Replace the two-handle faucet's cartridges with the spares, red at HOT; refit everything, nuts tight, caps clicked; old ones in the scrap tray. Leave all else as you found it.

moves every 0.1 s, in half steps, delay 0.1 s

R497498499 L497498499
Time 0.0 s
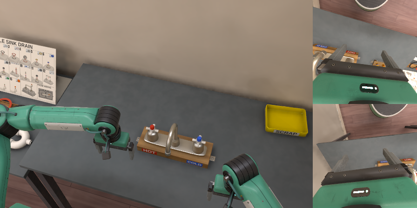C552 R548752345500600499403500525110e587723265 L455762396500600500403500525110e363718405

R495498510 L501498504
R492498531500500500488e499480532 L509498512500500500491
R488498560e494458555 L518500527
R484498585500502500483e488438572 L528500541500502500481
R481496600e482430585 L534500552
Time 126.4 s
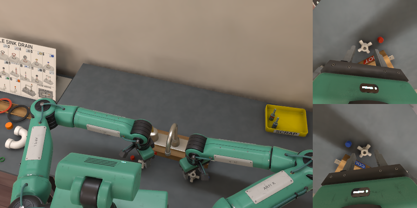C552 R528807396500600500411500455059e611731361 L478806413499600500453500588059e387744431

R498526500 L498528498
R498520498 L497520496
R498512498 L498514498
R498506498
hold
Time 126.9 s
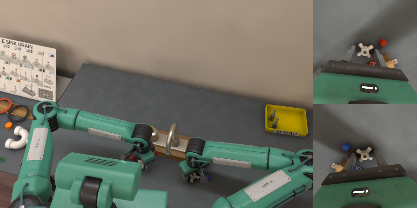C552 R528813396500600500411500455059e610734363 L478812413499600500454500589059e388748431

hold
R500498498500500500460 L498498498500500500460
R500498498500500500460 L498498498500500500460
R498498498500500500460 L498498498500500500460
R498498498502500500490 L498498498500500500465
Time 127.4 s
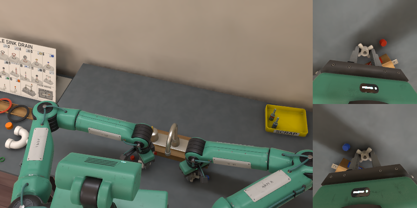C552 R528813396500600500411500455033e611734363 L478812413499600500454500589034e388748431

R498498498502500500490
R498498498500500500490
R498498498500500500490 L500498498
hold
hold
hold
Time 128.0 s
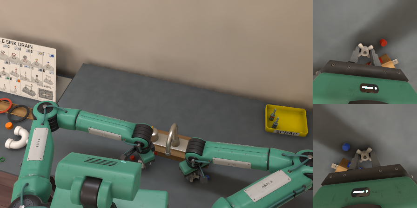C552 R528813396500600500411500455033e611734363 L478812413499600500454500589033e388748431

hold
R500478498 L498478498
R500454498 L498456498
R498426498 L498428500
R498408502e500456488 L500410502
R500398512 L504398511
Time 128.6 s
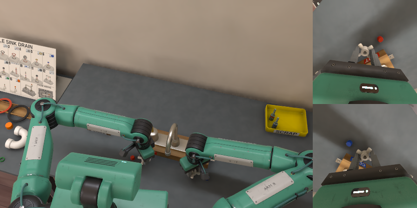C552 R528803397500600501411500455033e611731361 L478802414499600500454500589033e387744431

R504398522 L506398521
R509404535 L511402534500498500500
R512410549 L518410547
R515426564500498500500e488470513 L523426563
R519446574e486474519 L527448572
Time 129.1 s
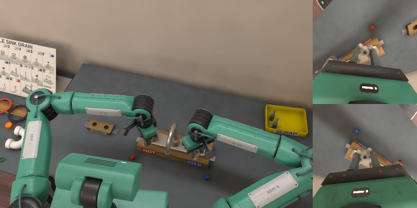C552 R530778406500600500411500455033e611721358 L482777422499600500453500588033e389730431

R519474576500500500500 L527476574
R518498568 L523500565
R511518543 L515518542
R504524520 L506524519
R499516504 L501516504
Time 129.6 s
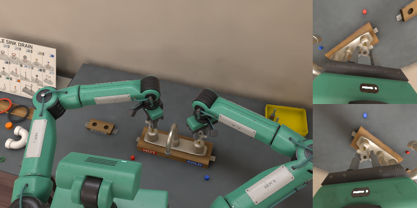C552 R535776422500600500411499455033e608718364 L488775438499600499453500588033e395728431

R498506500 L498506498
hold
hold
hold
R498506498 L498508498
R498516498 L495518497
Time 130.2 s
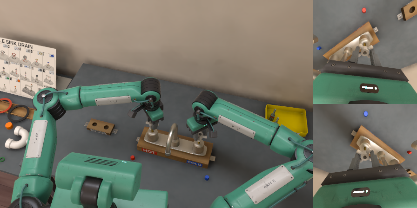C552 R535778423500600500411500455033e608720364 L488777438499600500453500588033e396729431

R498526498 L495526497
R498530498 L498528498
R498534498 L498534498
R500546498 L498548498e502520502
R500552500 L498554500
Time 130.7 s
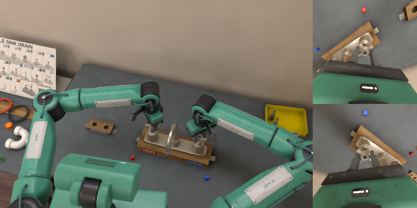C552 R535783422500600501411500455033e608722365 L488780438500600501453499588033e395732432

R500550500 L498558500
R500546500e497510507 L498558500
R500542500 L498554500
R500536500 L498544500
L498536500
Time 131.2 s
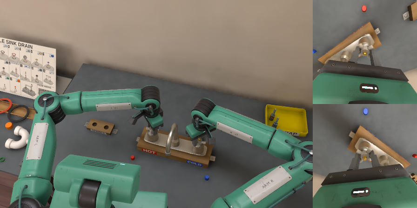C552 R535789422500600501411500455033e608723366 L488787438500600501453499588033e395735432

hold
hold
R500516498 L498518500
R500502498498500498518 L498502500498500500518
R500498498 L498498500
R500498498498500500500
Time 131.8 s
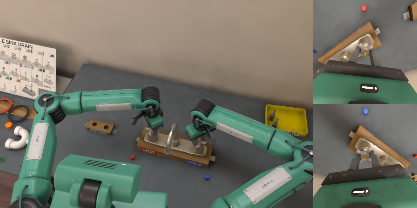C552 R535789422500600501411501455037e608724365 L488787438500600501453499588039e395735432

hold
R496490493 L496490493
R497474495 L497476496
R498456498 L498458498500498500500
R499446494500506500500 L495446495500492500500
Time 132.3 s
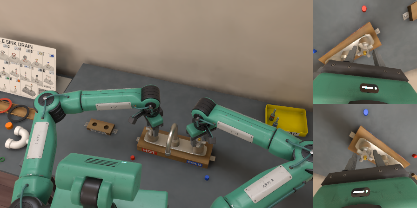C552 R535787422500600500411500455051e608723365 L488785438500600500453500588051e395733432

R501448485500516500497 L487448488500484500497
R508460458500532500500e512486469 L466462472500468500500
R514480430500544500496e522496449 L442484455500456500496
R519508411500550500500 L427512441500450500500
R522538406498552500500 L424540438500450500500
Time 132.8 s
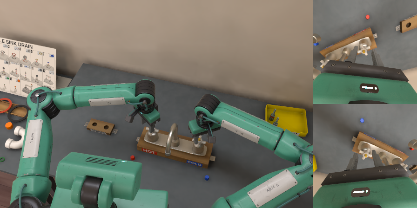C552 R537776415500600501403500474044e611719358 L481775433499600500436500577044e389727431

R520566416498550500500 L434570446500450500500
R515586434500548500500 L449590459500452500500
R509600455500546500500 L464602473498456500500
R505600473500540500497e504528491 L478600482498462500497e482550500
R502582487498526500497 L488584490500474500497
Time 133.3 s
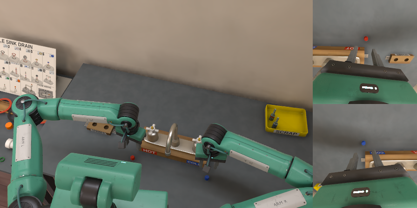C552 R542794396500600501402500519044e617730342 L467793421499600500409499542044e374737429

R499556494500514500500 L495558495500486500500
R500528498 L497530496
R498510498 L498510498
hold
hold
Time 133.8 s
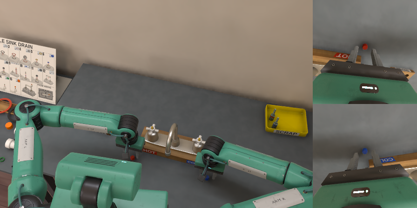C552 R542807394500600500405500531041e618733343 L465807420499600499405499530041e373743429

hold
R500514498 L500514498
R500530498 L497528496
R498532498 L497530496
R498520500 L498520498
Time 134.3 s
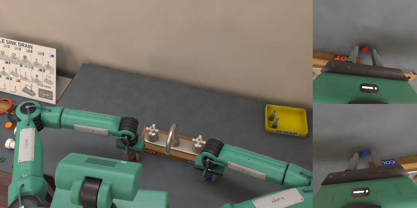C552 R542811394500600500405500531041e617734344 L465810420499600499405499530041e373745429

R498508498 L500510498
hold
hold
R498498498500500500460 L498498498500500500460
hold
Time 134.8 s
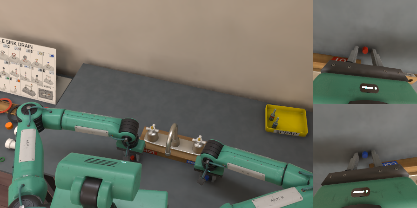C552 R542813394500600500405500531037e617735344 L465812420499600499405499530041e374747429

hold
hold
hold
hold
R500478498 L498478498
R498454498 L498456498
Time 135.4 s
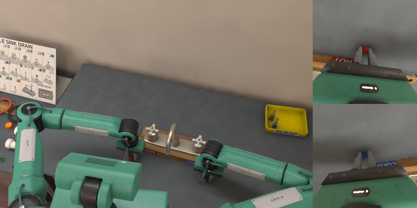C552 R542813394500600500405500531017e617735344 L465812420499600499405499530017e374747429

R498426500 L500426500
R497408505e497470496 L504408501
R495398513e495462505 L510396508
R491398524 L519398514
R488404539 L531402524
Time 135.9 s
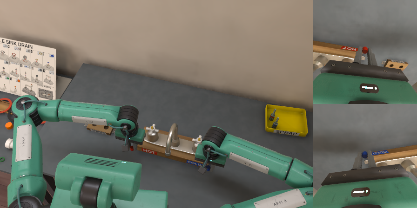C552 R541792396500600501405500531017e617729342 L467791422499600499405499530017e374737429

R484412552 L542412534
R479428569 L554428546
R475446580e465458570 L564448552
R476474582e463466571 L564474552
R480498573e469482559 L556498546
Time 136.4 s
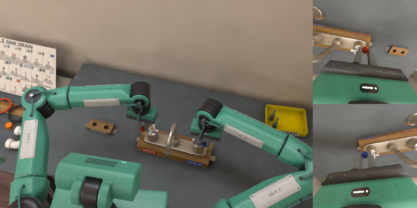C552 R537774413500600500405500531017e612719355 L481772433499600499405499530017e387726430

R487518547 L537516529
R492524522 L519526514
R495516505 L505518503
R496506501 L500508498
hold
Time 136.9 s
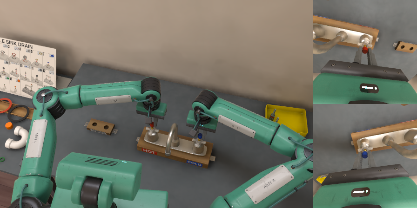C552 R535778422500600500405500531017e607718364 L488776439499600499405499530017e396728431

hold
L498498498
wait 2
R497504495 L498506498
R495512495 L498514498
R495518497 L497520496
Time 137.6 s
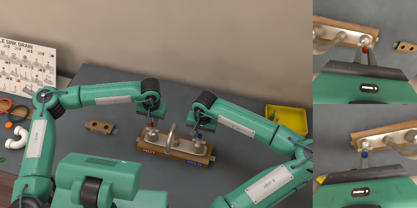C552 R535778422500600500405500531017e607718364 L488777438499600499405499530017e396728431

R498520498 L498518498
R497520496 L498520498
R497520496 L497520496e498504500
R498520498 L497520496e498504500
R500530498 L497528496500500500500e502516502
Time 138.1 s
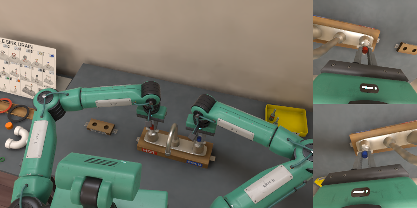C552 R535783422500600501405500531017e608720365 L488781438499600500405500530017e395730431

R500538498 L498536498e500524502
R500546498 L498544498
L498544498
hold
hold
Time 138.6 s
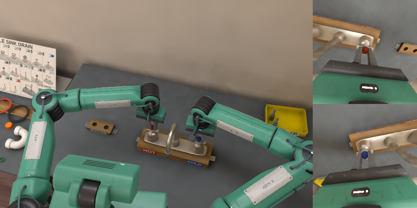C552 R535784422501600502405500531018e607721365 L488782438500600501405500530018e395730431

hold
R500520498 L498518498
R500502498496500501518 L498502498498500502518
R499498496 L498498498
hold
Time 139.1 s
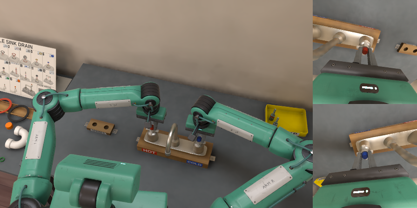C552 R534784422500600501405500531030e607721365 L488783439500600500405500530021e395731431

hold
R497490495 L496490493
R498474498500500500500 L497476496
R498452498500500500520e497478496 L498454498500500500519
R503428495e498472490 L492426500
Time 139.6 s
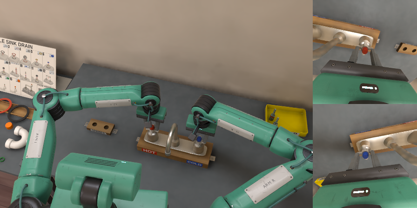C552 R535782422500600500405500532035e608720364 L488781438499600500405499530035e395729431

R510412488500500500534e502472481 L481410498500500500540
R530416476e511484465 L461414498500500498526
R546430464e522496449 L443430499
R546450466e521502451 L441450502
R535466472 L453466499
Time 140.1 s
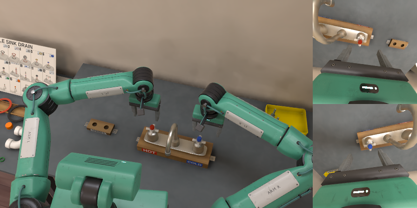C552 R541763418500600500405500532080e610715356 L481761439500600500405500530080e389720429

R518484486 L473484499
hold
hold
hold
hold
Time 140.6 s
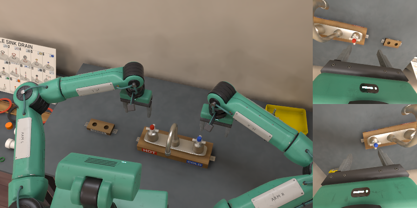C552 R546758415500600500405500532080e612715351 L475757439500600500405500530080e383718428

hold
hold
R497500496
hold
hold
hold
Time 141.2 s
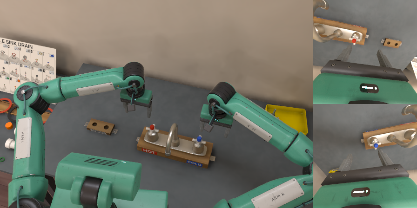C552 R546758415500600500405500532080e612716351 L475757439500600500405500530080e384718428

hold
hold
hold
hold
hold
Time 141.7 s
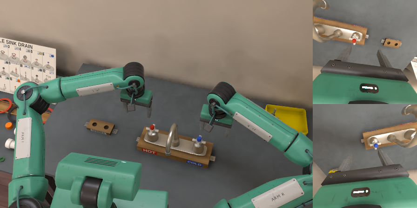C552 R546758415500600500405500532080e612716351 L475757439500600500405500530080e384718428

done
